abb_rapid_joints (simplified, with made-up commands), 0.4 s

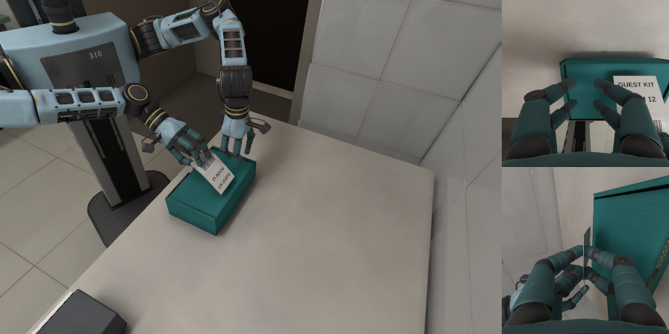R joints 106 10 -106 102 -137 61 90, 546 111 161, 77 33 -55, -50 -22 -84, 0, tips 19 -7 129, 19 3 129, -19 3 130, -19 -7 131. L joints 119 32 -123 76 -64 80 -33, 565 218 139, 3 1 -100, 39 -92 0, 23, tips 18 19 131, 19 -20 131, -19 -19 131, -19 20 131. Torso joints 582. Base. Camera 1019 -145 684, -51 47 -72, 64 76 4
T_ROB_R: MoveAbsJ [106.0,10.1,-105.8,102.2,-137.3,60.6,89.7], v10, fine, tool0;
T_ROB_R: g_MoveTo 0.0;
T_ROB_R: Set_thumb [18.9,-7.2,129.0];
T_ROB_R: Set_index [18.6,2.9,128.7];
T_ROB_R: Set_middle [-18.6,2.8,129.6];
T_ROB_R: Set_ring [-18.6,-7.0,130.8];
T_ROB_L: MoveAbsJ [119.0,32.3,-123.3,75.5,-63.6,80.3,-32.8], v10, fine, tool0;
T_ROB_L: g_MoveTo 22.7;
T_ROB_L: Set_thumb [18.4,19.3,131.1];
T_ROB_L: Set_index [18.6,-19.6,131.3];
T_ROB_L: Set_middle [-18.6,-19.3,131.2];
T_ROB_L: Set_ring [-18.6,19.6,131.2];
Set_torso [581.5];
Set_base [0.0,0.0,0.0];

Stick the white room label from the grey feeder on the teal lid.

T_ROB_R: MoveAbsJ [101.6,10.1,-110.1,105.5,-145.8,61.7,96.5], v150, fine, tool0;
T_ROB_R: Set_thumb [18.8,12.7,117.7];
T_ROB_R: Set_index [18.6,-23.2,110.7];
T_ROB_R: Set_middle [-18.6,-26.2,108.6];
T_ROB_R: Set_ring [-18.6,29.4,102.3];
T_ROB_L: MoveAbsJ [114.8,24.3,-121.8,68.7,-62.6,79.3,-31.1], v80, fine, tool0;
T_ROB_L: Set_thumb [18.4,20.0,131.7];
T_ROB_L: Set_index [18.6,-19.3,131.4];
T_ROB_L: Set_middle [-18.6,-19.7,131.4];
T_ROB_L: Set_ring [-18.6,19.4,131.4];
Set_base [0.1,0.0,0.0];
